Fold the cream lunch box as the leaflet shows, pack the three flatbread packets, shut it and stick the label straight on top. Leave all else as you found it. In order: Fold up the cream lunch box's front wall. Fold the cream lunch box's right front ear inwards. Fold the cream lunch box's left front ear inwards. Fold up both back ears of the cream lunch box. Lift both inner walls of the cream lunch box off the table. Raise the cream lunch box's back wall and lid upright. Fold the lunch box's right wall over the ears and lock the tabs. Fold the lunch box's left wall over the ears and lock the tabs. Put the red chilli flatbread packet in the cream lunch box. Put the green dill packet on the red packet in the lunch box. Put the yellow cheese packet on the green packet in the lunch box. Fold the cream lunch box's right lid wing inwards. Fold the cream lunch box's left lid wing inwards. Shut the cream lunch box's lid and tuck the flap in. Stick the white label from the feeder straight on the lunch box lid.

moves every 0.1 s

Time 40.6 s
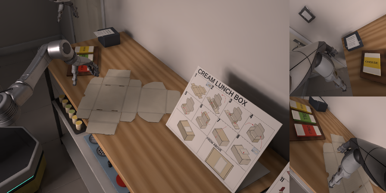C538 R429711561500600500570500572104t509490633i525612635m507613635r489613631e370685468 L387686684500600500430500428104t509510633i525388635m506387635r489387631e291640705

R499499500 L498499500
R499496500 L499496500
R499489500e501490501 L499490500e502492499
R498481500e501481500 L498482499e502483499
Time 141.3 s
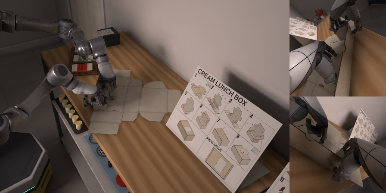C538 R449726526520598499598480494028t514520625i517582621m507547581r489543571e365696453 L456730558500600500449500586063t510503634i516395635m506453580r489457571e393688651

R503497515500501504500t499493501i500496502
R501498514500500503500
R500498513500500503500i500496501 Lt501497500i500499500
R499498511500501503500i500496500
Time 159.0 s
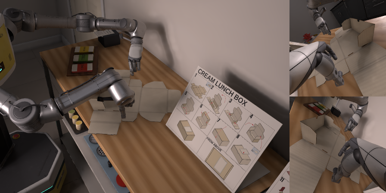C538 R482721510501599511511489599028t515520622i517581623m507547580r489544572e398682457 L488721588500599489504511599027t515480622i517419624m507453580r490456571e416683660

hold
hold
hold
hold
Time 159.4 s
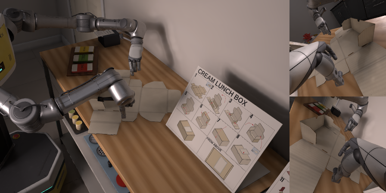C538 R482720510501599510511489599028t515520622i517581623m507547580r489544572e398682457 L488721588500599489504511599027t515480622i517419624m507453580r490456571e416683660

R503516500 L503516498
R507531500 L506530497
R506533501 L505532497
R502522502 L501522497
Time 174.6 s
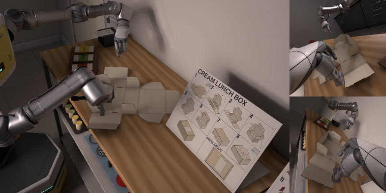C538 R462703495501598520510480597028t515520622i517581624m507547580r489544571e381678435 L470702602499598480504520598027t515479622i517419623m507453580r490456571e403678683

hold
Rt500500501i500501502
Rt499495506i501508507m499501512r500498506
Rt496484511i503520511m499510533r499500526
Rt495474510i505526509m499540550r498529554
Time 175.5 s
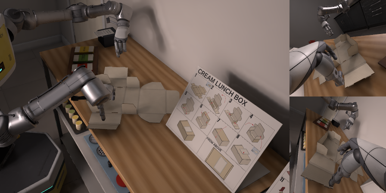C538 R462702495501598520510480597099t509492634i524610636m506603636r489602633e381678435 L469702602499598479504521598027t515479622i517419623m507453580r490456571e403678683

Ri501503499r500511499
Rt500499500
R499499501t500502500m500499500r500501499
R497498515498504500500t501504501i500499500m500497500r500498500 L507500491502500500500
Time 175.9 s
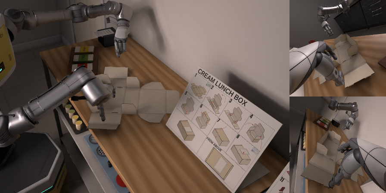C538 R462702495501598520510480597104t509490633i525610636m506612635r488612631e381678436 L469702602499598479504521598027t515479622i517419623m507453580r490456571e403678683

R495496536496510501500t500509502m500498500e505495503 L520502477504499500500
R494495550494513502500t500501500i500501499m500498500r500499500e508492506 L528503466506499499500
R494495554494515502500t500502501 L531502464507499499500
R493495556494515502500t500497499 L530503464507499499500
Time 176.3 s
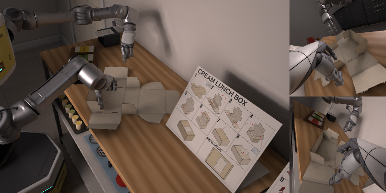C538 R460701513501599512528488595097t509494634i524605637m506609635r488610631e384675437 L480704591499599487503513599027t515479622i517419623m507453580r490456571e414676669

R492495556494515501500t500499500 L529505465506498499500
R493495556495514501500 L524512466507499498500
R493497553495514501500 L517521468509499498500
R494508544495512501500 L510520476507499498500
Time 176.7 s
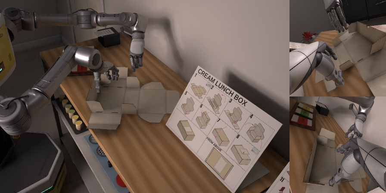C538 R458700535500600503547498588098t509493634i524606637m506609635r488610631e392672446 L491710577499600497502503600027t515479622i517419623m507453580r490456571e422673649

R496521531497508501500 L504510489
R497536518499504500500 L500502498
R497546508
R498548502 L498506500
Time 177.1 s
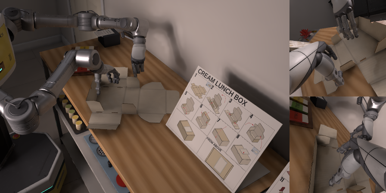C538 R457714544499600500554501584098t509493634i524606637m506609635r488610631e395680452 L492712574500600500501500600027t515479622i517419623m507453580r490456571e423674645

R499545499 L499516500
R499537500e496520502 L499524500
R499528500 L499525500
R499517500 L499518500t500499500i500501500
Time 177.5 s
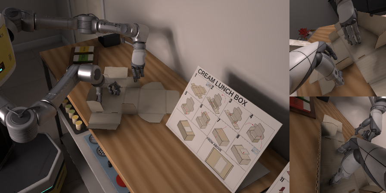C538 R457729544499600500554500584098t509493634i524606637m507609634r488610631e393689452 L492721574500600500501500600027t515479622i517419623m507453580r490456571e422679645

Ri501507498 L499508499t500495500i500506499m500500499r500500499
Ri501508497 L500502498t500499500i500502500m499500500r500500501
Ri501508497m500501502 L500501498t500496500i500503500
Ri501505497 Lt500499500r500500501
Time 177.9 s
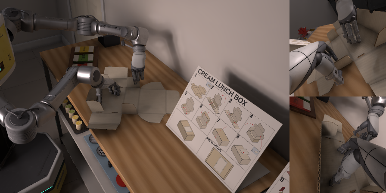C538 R457730544501600501554498584100t509493634i525610636m506608634r488610631e392690451 L492724573500600500501500600023t515477622i517423623m506453580r490456571e422680644

Ri501505497 L500500499t500494499i501506499m500500499r500500498
Ri500502499m500502502 L500500498t500499500i500501500m501500500r500501500
L500500498t500497500i500503500
Ri500501500 L500500498t500496501i500504501m500500501r500500501
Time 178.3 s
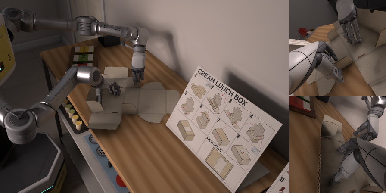C538 R457730544502600502554498584099t509493634i525608636m507608635r488610631e392690451 L492724573500600500501500600018t516473622i517426623m507453580r490457571e422680643

Rm500503502 Lt501496500
Lt501496500i501504500
Ri500500499 Lt501495499i501505499m500500499r500500499
Lt500499500i500502500m500499500r499500500
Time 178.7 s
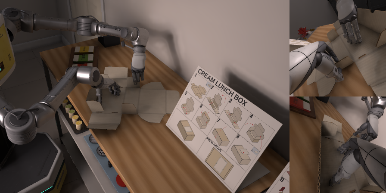C538 R457730544502600502554497584100t509493634i525609636m507608636r488610631e392690451 L492724572500600500501500600010t517468622i518431624m507453580r490456571e422680643

Rt500504501i500501500m500501500 Lt500497500i500504500
Rt500509502i500501500m500499500 Lt500496500i500504500m500500501
Rt500513502i500499500m500497500 Li501505500
Rt500513502 Lt501496500i501505500r501500500
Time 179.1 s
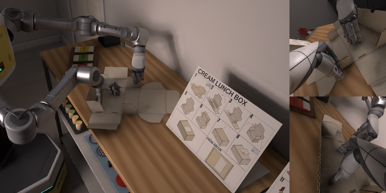C538 R457730544501600501554498584097t509494634i525607637m507608635r488610631e392690451 L492724572500600500501500600004t517464622i519435624m507453580r489456571e422680643

Rt500512502 Lt501496500i501505500
Rt500508501i500499500m500498501 Lt500496500i500505500
Rt500505501i500501500 Lt501496500i500505500
Rt500503501i500502500m500499501 Lt501496500i500505500
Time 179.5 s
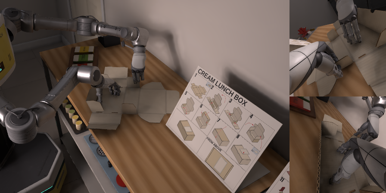C538 R457730544501600501554499584095t510496634i525606636m507608635r488610631e392689451 L492724572500600500501500600000t518460622i519441624m507453580r490456571e422680643

Rt500501500i500502499 Lt501496501
Ri500502499m500500501 Lt500497499i501504498m500500499
Rt500504500i500501500m500499501 Lt501490495i502511493m500500497r500500497
R498508499t500506501i500501500 Lt502483491i504517488m500500496
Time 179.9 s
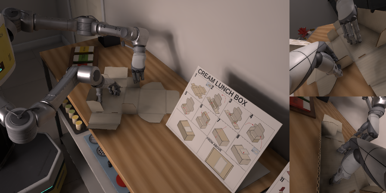C538 R457730544501600501554499584096t510495634i525606637m507608635r488610631e392690451 L492724572500600500501500600000t518458622i519443624m507453579r490456571e422680643

Rt500504501i500502500 Lt502482491i504517488r500500497
Rt500503501m500500501 L499499500t502482492i504517489m500500497r500500497
Rt500501500i500502499 Lt502483493m500500497r500500497
Lt502483492m500500497r500500497
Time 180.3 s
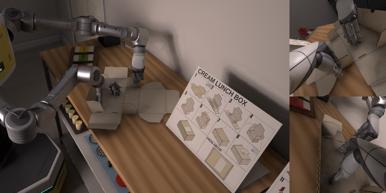C538 R457730544501600501554499584095t510496634i525606637m507608634r488610631e392689451 L492724572500600500501500600000t518457621i520443623m507453575r490456566e422680643

Lt502483492m500500497r500500497
L498498500t502483492m500500497r500499497
Rt499500500 L491492500t502483492m500500497r500499497e501495505
Ri500504499 L484487501t502483492m500500497
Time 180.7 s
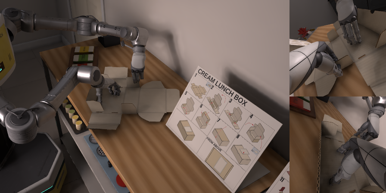C538 R457730544501600501554499584096t510495634i525606637m507608634r488610631e392689451 L491723572500600500501500600000t518457621i520443623m507453571r490456563e422680645

Rm500501501 L479486501t502483492m500499497r499499498
Rm499501501 L477488501t502483492
R499508499498501502500 L476491500t502483492m500499498r499499499
Rt499500500 L475495499500501501500t502483492m500499499r500499499
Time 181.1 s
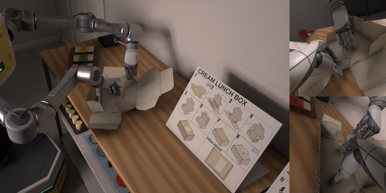C538 R457730544501600501554499584098t509494634i525609636m508607634r488610631e392689451 L483719573501600500501500600000t518457622i520443623m507452568r489454561e419680653

Ri500501500 L474499499t502483492
L475503499t502482492
L476507499t502482492
L479511499t502482492
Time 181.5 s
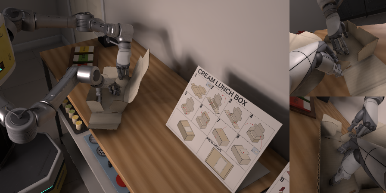C538 R457730544501600501554499584098t509494634i525609636m508607634r488610631e392690451 L473719573501600500501500600000t518457622i520444623m507451568r489454560e417682660

L484514499t502482492i504517490
L490514499t502482492
L495511500t502482492
Lt502482492
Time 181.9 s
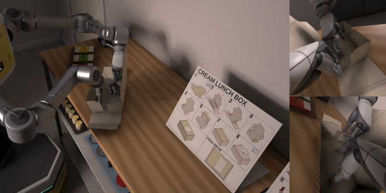C538 R457730544501600501554499584098t509494634i524609636m508607634r488610631e392690452 L468723573501600500501500600000t518457621i520444623m507451568r489454560e415685662

Lt502482492
Lt502482492
R499503497t500505501i500499500m499499501r500494500 Lt502482492
R498484493499500502500t500519502i500492502m499495501 Lt502482492
R498463490499499502500t501535501i499483503m499489501 Lt502482492
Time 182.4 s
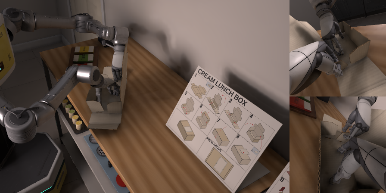C538 R456728543500600500554499584090t510500635i524605637m507606635r489605631e392688451 L469723573501600500501500600000t518458621i520444623m507451568r489454560e415685662

R498447490t502542497i499480502m500487500 Lt501482492
R498446490499499501500t501532495i499484500m500489500r500498500 Lt501482492
R500454485500496500500t496474498i501520496m500501500r500496500 Lt501482492
R503464479502491500500t495467500i502524496m500501500r500493500 Lt502482492
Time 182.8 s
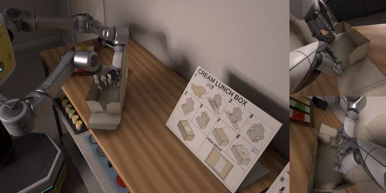C538 R456708538500600500551500586039t516534634i523584640m507594635r489602631e393676447 L469723572501600500501500600000t518457621i520444623m507451568r489454560e415685662

R505474471503487500500t496473500i502519496m500498500r500491500 Lt501482492
R507482467504484499500t500497499i501504497m500491500r500490500 Lt502482492
R508486464505483499500t501507500m500489500r500489500 Lt502482492
R507488463505483499500t502510500i500496499m500489500r500489500 Lt502482492
